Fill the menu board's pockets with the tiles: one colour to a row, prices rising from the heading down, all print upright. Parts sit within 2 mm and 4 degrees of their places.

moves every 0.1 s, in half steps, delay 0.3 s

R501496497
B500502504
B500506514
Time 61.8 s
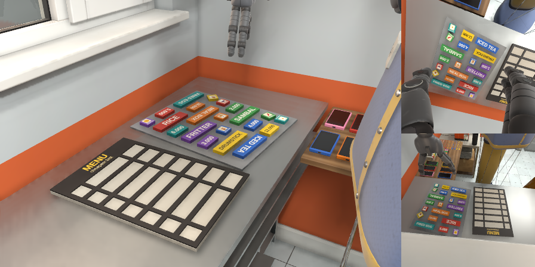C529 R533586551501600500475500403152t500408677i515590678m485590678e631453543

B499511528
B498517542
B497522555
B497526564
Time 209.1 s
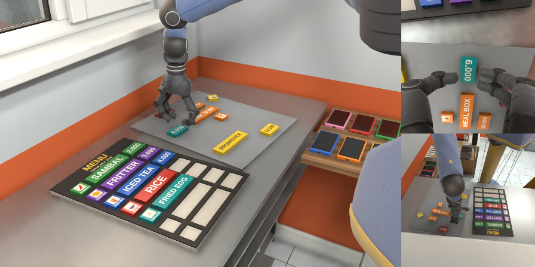C529 R481653544500600499419500559038t500469659i515530661m485530660e575514521

hold
R499498496
hold
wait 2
R501506497
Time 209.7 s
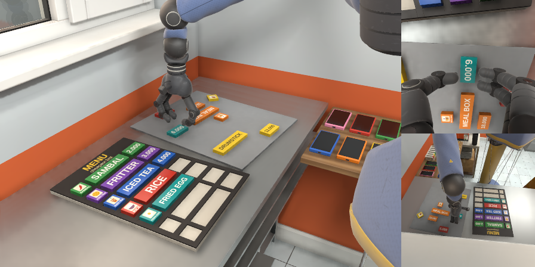C529 R481653544500600500419500559038t500469659i515529661m485530660e575514521

R499516498
R499524498
R500524500
R502520499
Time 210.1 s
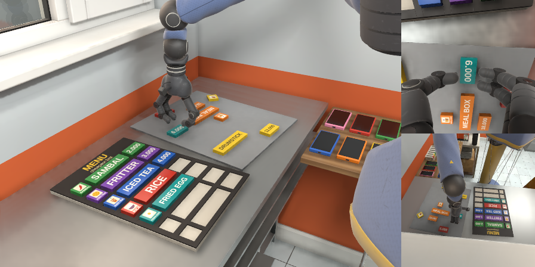C529 R481655544500600500419500559038t500469659i515529661m485530660e575514521

R501514497
R501508497
hold
R501496497
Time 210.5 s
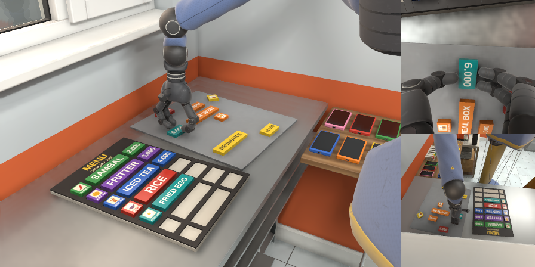C529 R481660544500600500419500559038t500469659i515530661m485530660e572515522

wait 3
Rt500507500i500494500m500495500
hold
Ri500494500m500495500
Rt500500498i500498498m500499499
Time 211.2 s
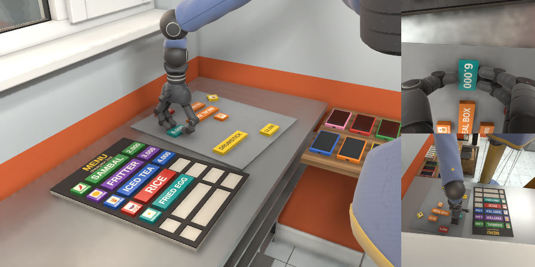C529 R481661544500600500419500559038t500469659i515529661m485530660e572515522

Rt500503497i500497498m500498498
Rt500505497i500496498m500497498
R501494497t500506497
R501484497i500495498m500496499
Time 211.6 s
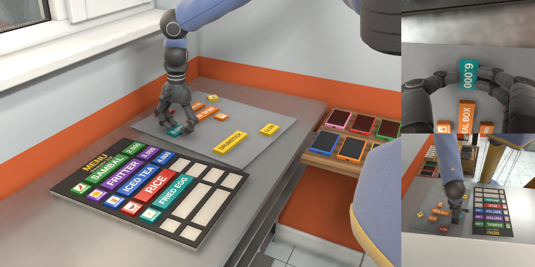C529 R481660544500600500419500559032t500472660i515526661m485526661e572515522

R503476495t500506497
R505474490
R506474479500498500500e506502500
R511476463e508502499
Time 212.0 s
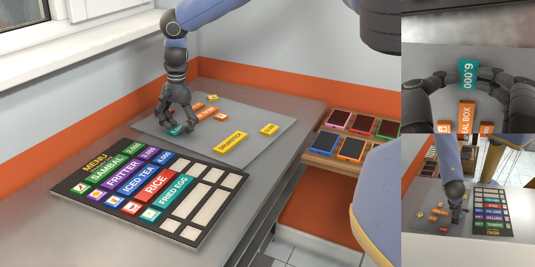C529 R481660544500600500419500559032t500472659i515526660m485527660e572515522

R517480442497496499500e515500499
R523484423497494499500e516496499
R526486405497492499500e518500498
R530490391497492497500e516500499
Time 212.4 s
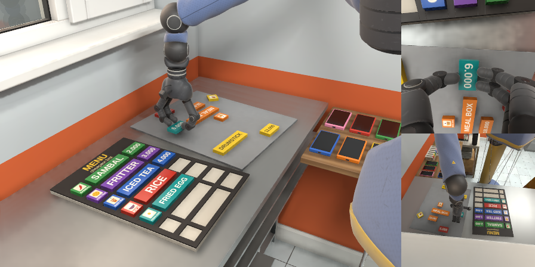C529 R482655540500600500419500559032t500472659i515526660m485526660e576514521

R531494383497492497500e515500499
R533496382495492497500e508496499
R533498386495492497500e506502500
R529500396496492499500
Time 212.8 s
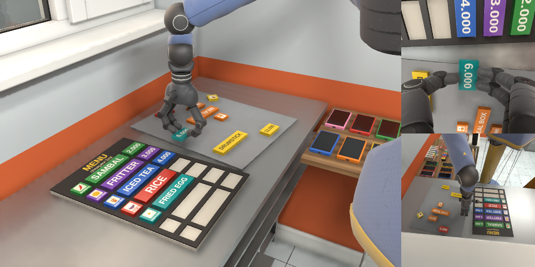C529 R488653521501600499416501554032t500472659i515526660m485526660e582513521

R524500410496492499500
R520500426
R514500447497496499500
R510502465497498499500e492510501
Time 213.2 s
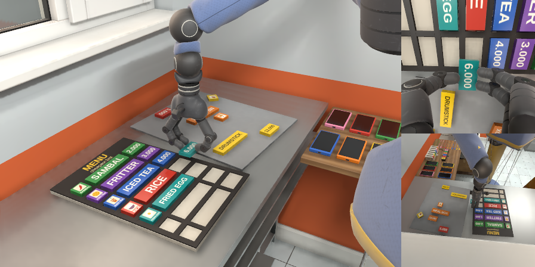C529 R494652498502600497413503549032t500472659i515526660m485526660e585513521

R506500481497498499500
hold
R501496497
hold
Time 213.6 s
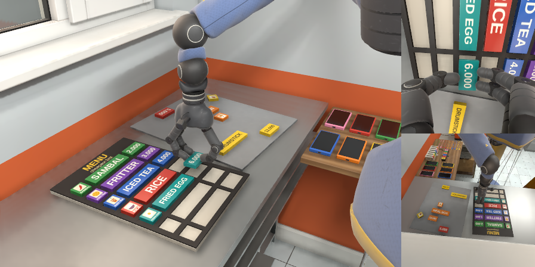C529 R497653486503600496412504547032t500472659i515526660m485526660e584512521

hold
R501508497501500502500
R503518497501502504500
R503518497
R501514497
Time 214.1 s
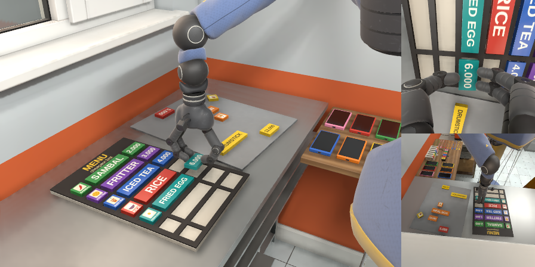C529 R498653486503600495411505546032t500472659i515526660m485526660e584513521

R500512500
R500508500
R500502500
R500500500503500501500
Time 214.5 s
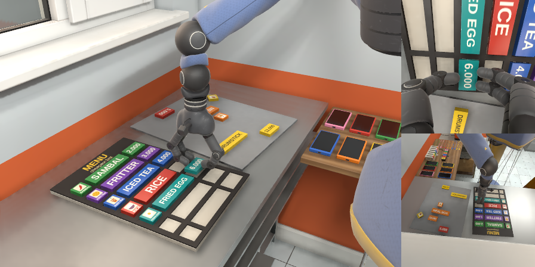C529 R498657485501600496412503547032t500472659i515526660m485526660e583513521

R502502499508500504500
R503504495510500505500
R503502495508500504500
hold
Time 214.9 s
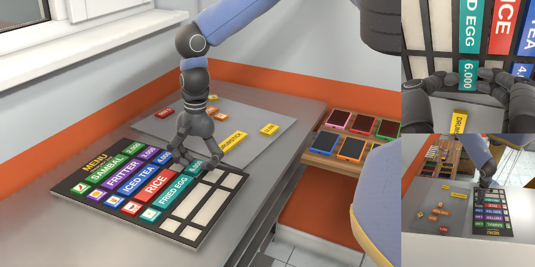C529 R498659486501600496412503547032t500472659i515526660m485526660e582513521

hold
hold
Rt500503499i500498499m500498499
R499494498t500501500i500499500m500499500
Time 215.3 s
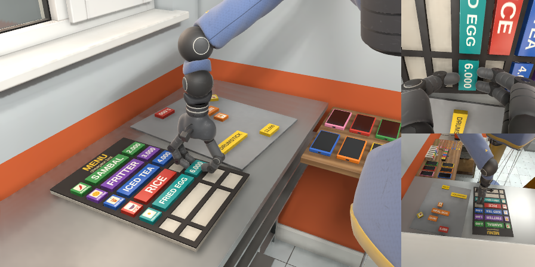C529 R498660486499600501412498547032t500472659i515526660m485526660e582513521

R499490498t500498500i500502500m500502500
R502484499t500497500i500503500m500503500
R504474505500498500500i500503500e516498499
R504466513e527500498
R505464528500496500500
R506468544500492500500
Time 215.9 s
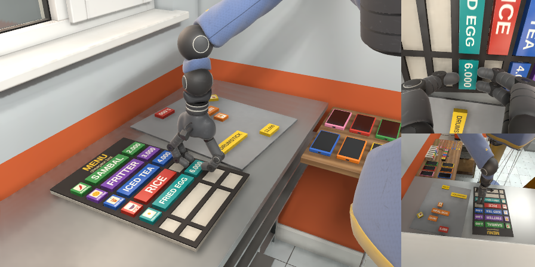C529 R498658486498600501412498547035t500470659i515528660m485528660e583513521

R510472568500488500500
R509478587500486500500e532486494
R514482607502484499500e532488494
R515486617502482499500e522490495
